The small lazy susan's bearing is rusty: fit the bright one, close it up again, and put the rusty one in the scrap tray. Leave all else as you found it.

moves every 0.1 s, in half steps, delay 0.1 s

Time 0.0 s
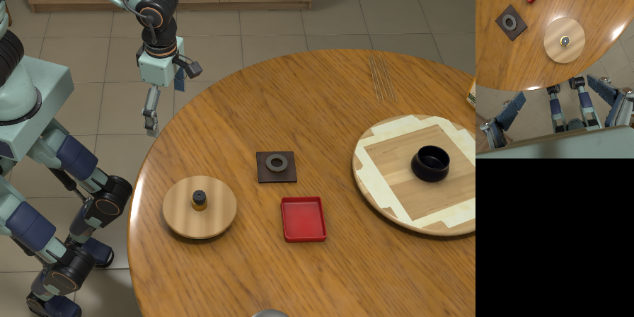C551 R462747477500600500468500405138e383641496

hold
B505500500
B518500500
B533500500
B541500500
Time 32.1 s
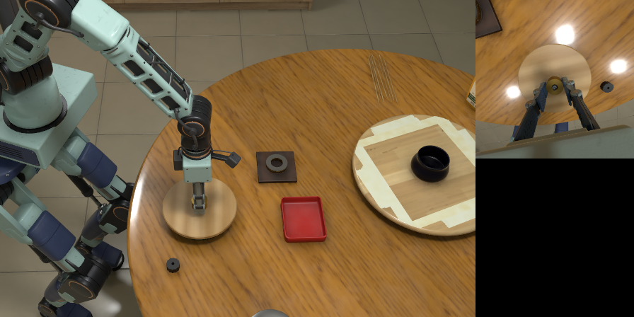C551 R479793453500600500506500400037e422657460

R501440498
R499426502
R500430515
R501444533
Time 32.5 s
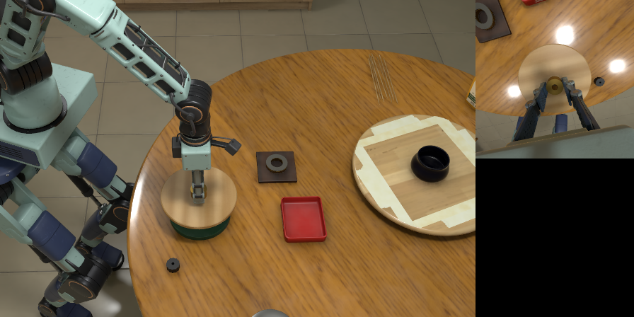C551 R479781454500600500506500400037e414651465

R506464564
R507480591
R506490607
R506498609
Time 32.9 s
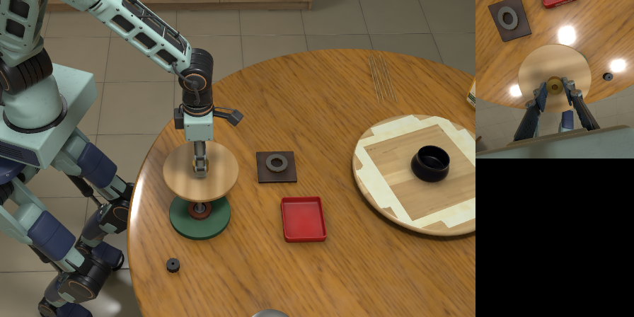C551 R480776472500600500506499400037e413648474

R506510609
R505528603e535510518
R505554588
R505574568
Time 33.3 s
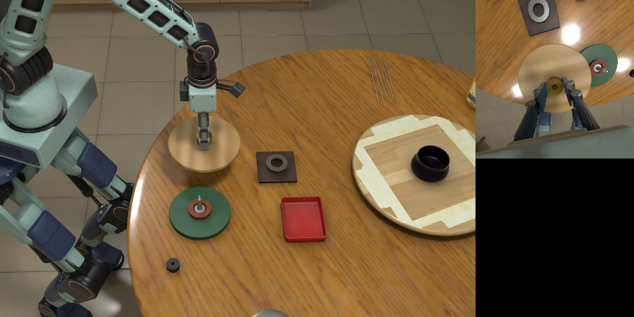C551 R481782494500600499506499400037e421650479

R503584544
R500582523
R500564508
R500540500
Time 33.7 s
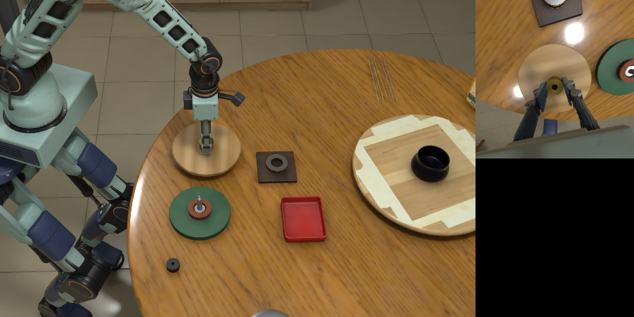C551 R481800501500600500507500400037e434658481

R501520498
R500508500
R500502500
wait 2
R500504500500500500535
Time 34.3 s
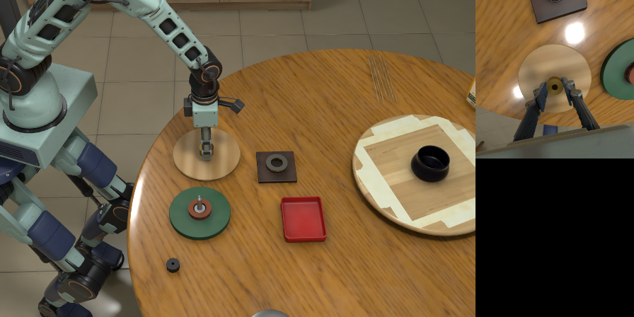C551 R481802501500600500506500400037e436659481

hold
hold
R501500498
hold
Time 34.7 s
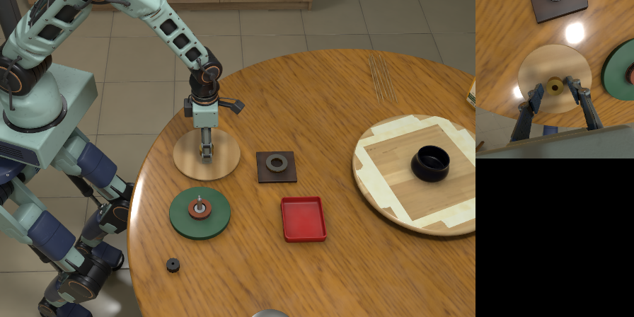C551 R481803501500600500506500400072e436660481

hold
R500492500
R500478500
R499456496
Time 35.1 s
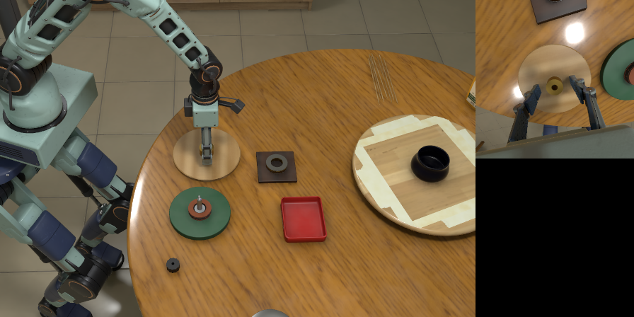C551 R481801500500600500506500400072e435658481

R499434489
R496426468
R496434439
R494454414
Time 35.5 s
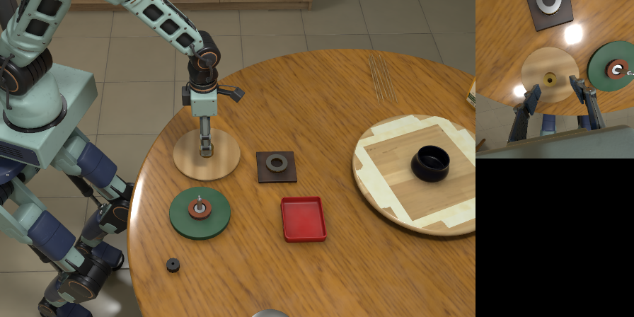C551 R481786493501600500506500400072e423651478

R496474398
R496488393
R494498393e483506454
R492502398e487510455
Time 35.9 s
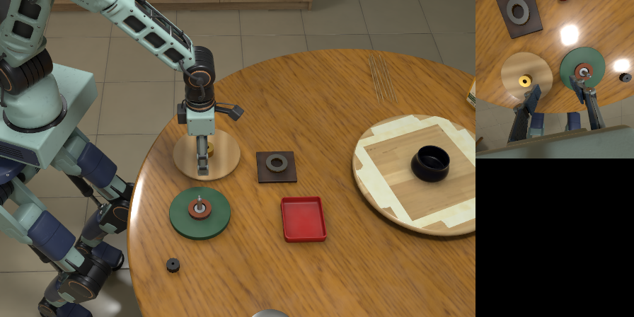C551 R480783468500600501506501400072e417651469

R494504407
R497506427
R497508449
R499508473
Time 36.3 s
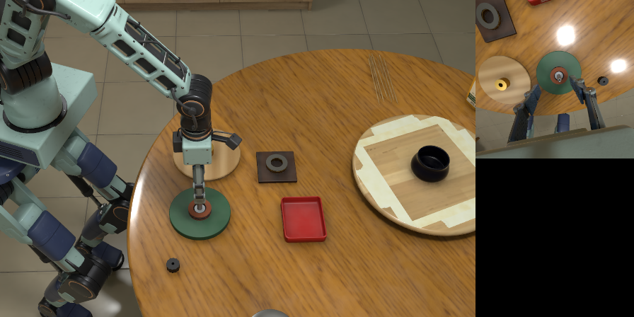C551 R479784455500600501506501400072e416653462

R501508490
hold
hold
hold
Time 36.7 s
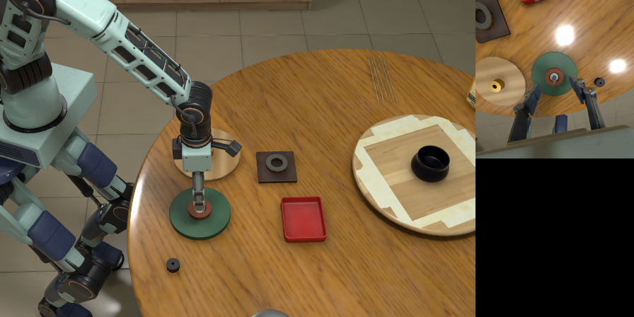C551 R479785453500600500506500400072e416653462

R499512504
R498528506
R499546504
R499556502
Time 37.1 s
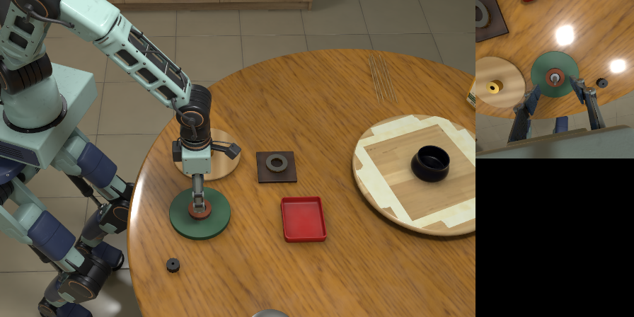C551 R479792454500600500506500400072e420656460

R499556502
R499544502
R500530500
R501516498
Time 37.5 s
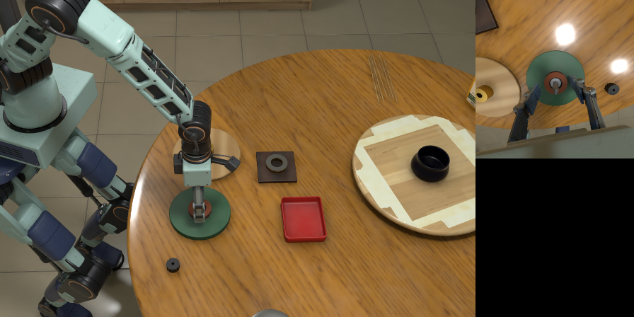C551 R479801454500600500506500400072e425660458

R500508500
hold
R500502500
R500500500500500500460
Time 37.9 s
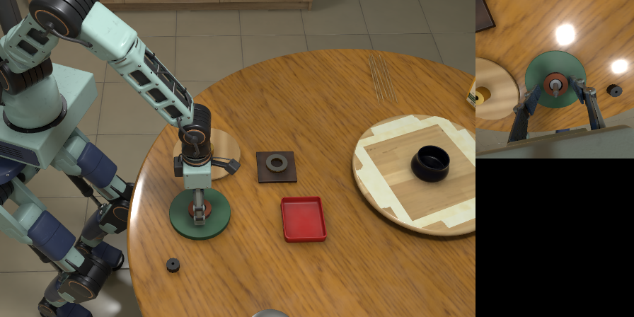C551 R479802454500600500506500400072e426661458

R500500500500500500460
R500500500500498500460
R500500500500500500460
R499500502500500500460
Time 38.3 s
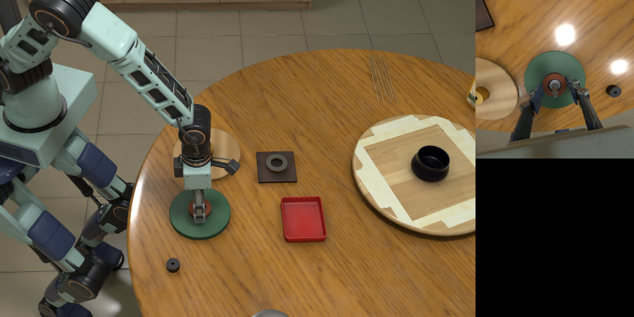C551 R479802454500600500506500400055e426661458

R499500502500500500490
R499498502500500500490
R499484502500500500490
R499466502
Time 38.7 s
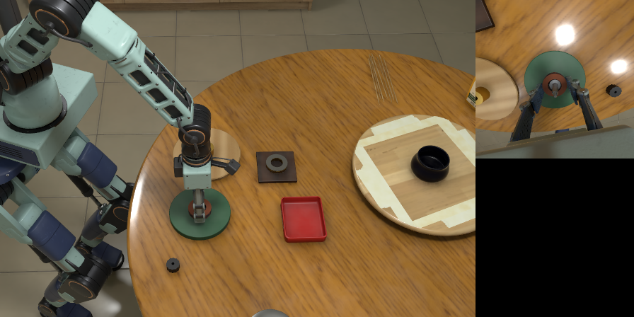C551 R479800454500600500507500400055e425660458

R499444502
R501430498
R506432500
R519446499
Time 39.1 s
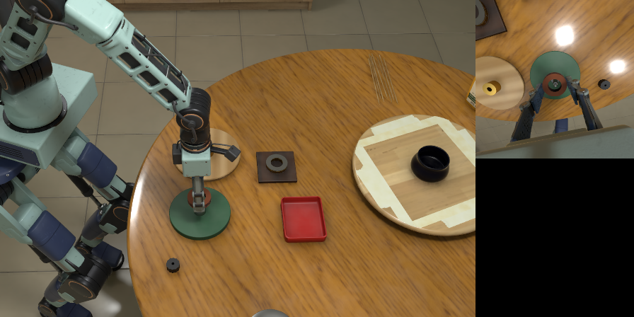C551 R480786454501600500507500400055e418654462

R549464497e510508494
R576476494e534526482
R595486492
R603490495
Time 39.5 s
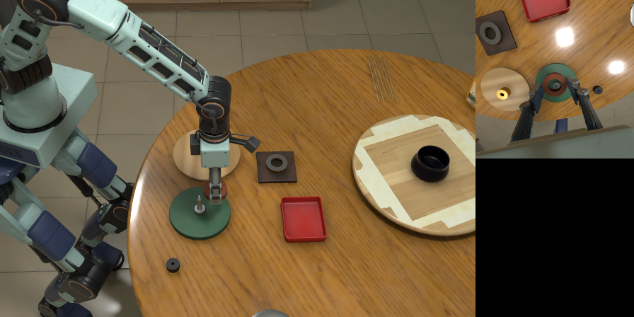C551 R494781453500600500507500400055e424658460

R605494493
R606500491
R606504491
R605508493
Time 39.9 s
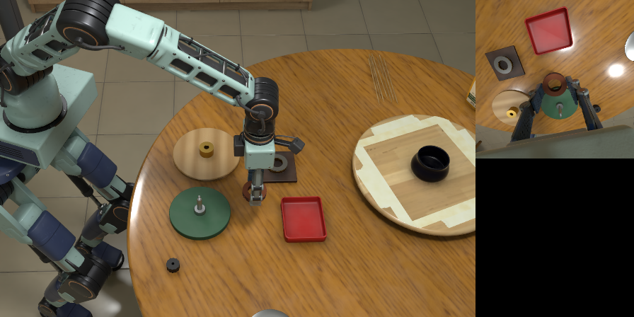C551 R517781452499600500507500400055e439671458

R603518493
R598530491
R581544493
R557554495
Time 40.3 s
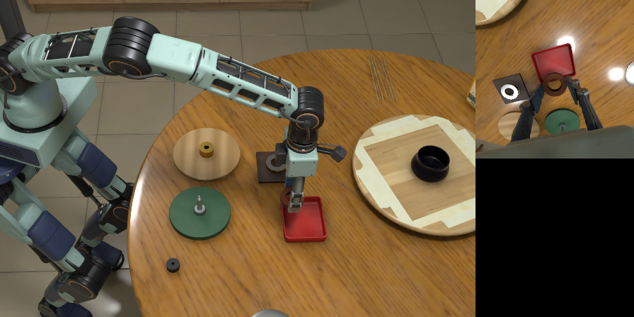C551 R537788450499600500507500400055e455691461

R532546496
R515534498
R505518497
R501510498
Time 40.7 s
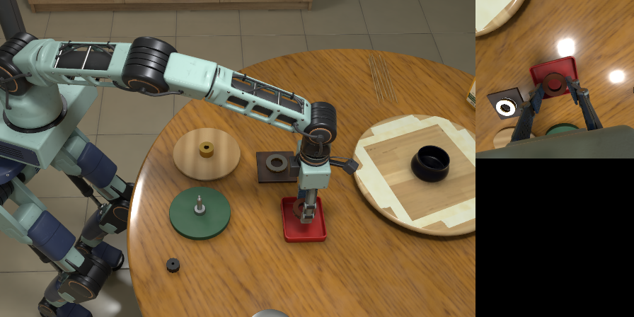C551 R542796450500600500507500400055e459699461

R500504500
hold
hold
hold
R500514500
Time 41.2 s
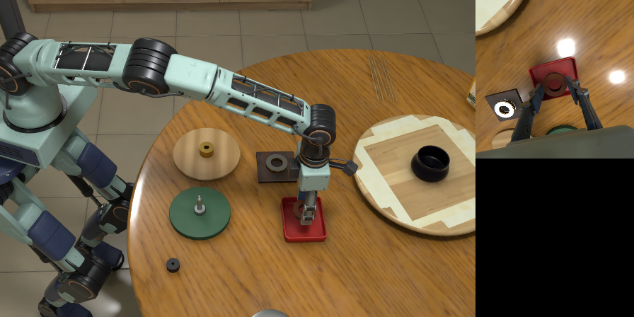C551 R542797450500600500507500400055e459699461

R500530500
R500538500
R500532500
R500522500
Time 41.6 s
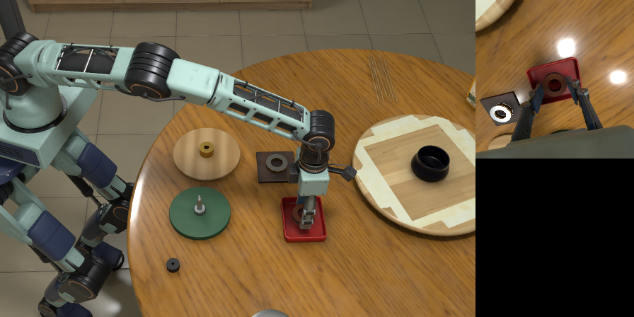C551 R542803450500600500507500400055e460703461

R500512500
hold
hold
R500500500500500500510
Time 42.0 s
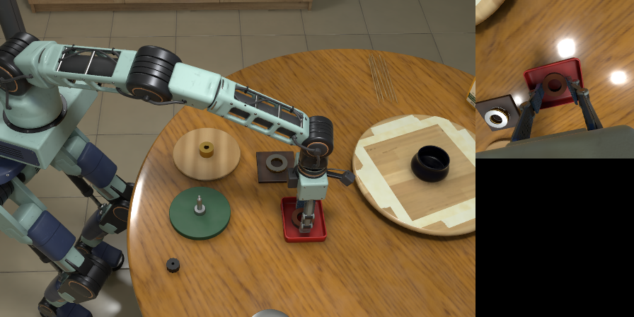C551 R542805450500600500507500400055e460703461

R500500500500500500509
hold
hold
R498498499
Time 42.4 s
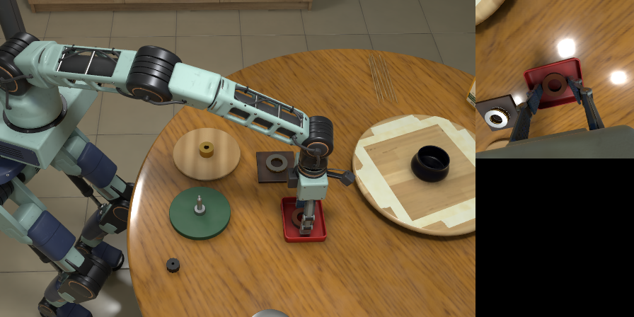C551 R542805450500600500507500400064e460704461

R498486499
R500472500
R498458506
R494456515500500500512
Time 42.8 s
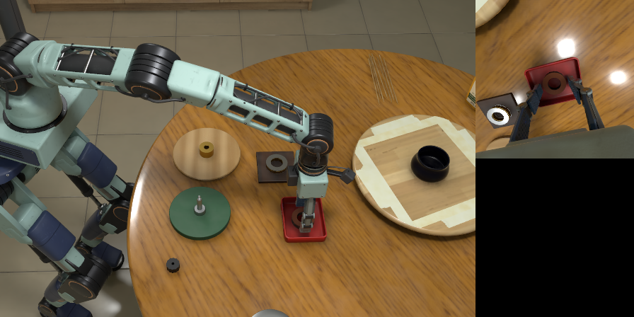C551 R542801450500600500507500400064e459700461

R487462540e486458505
R475476568
R470488587
R466494594
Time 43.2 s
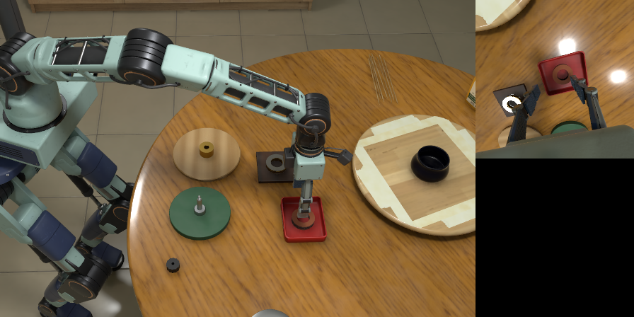C551 R537794463501600499507499400076e455689465

R466500596
R466502594
R468506587
R473508571
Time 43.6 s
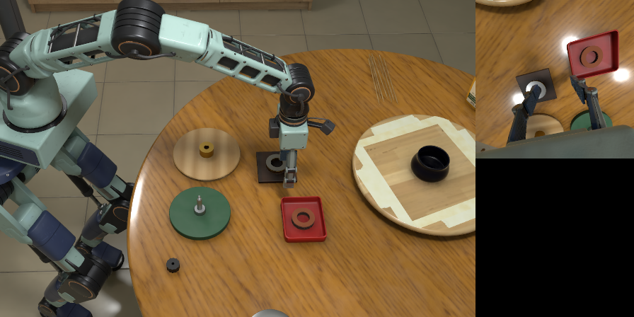C551 R529794484501600499507499400076e453680473

R483512549
R490514530
R494512513
R499508504502500501500
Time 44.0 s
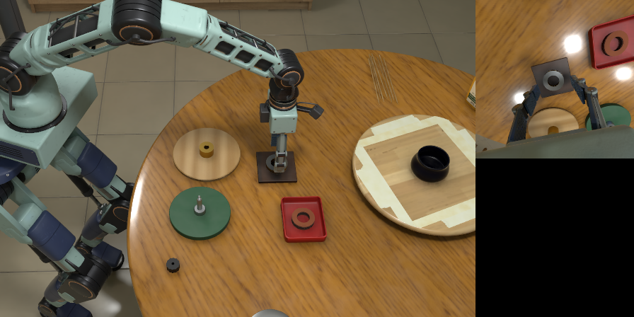C551 R526797491500600499507499400076e453679476

hold
hold
hold
R502514499
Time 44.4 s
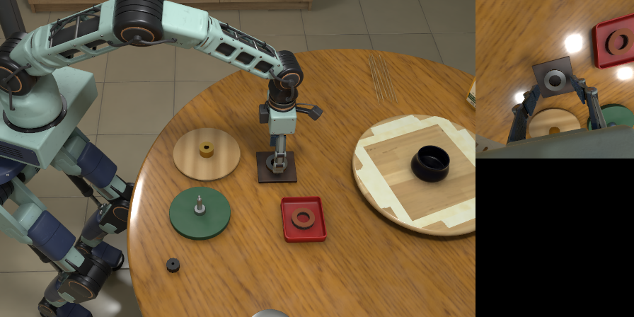C551 R526797491500600500507500400076e454680476

R505526497
R502526499
R500518500
R500512500
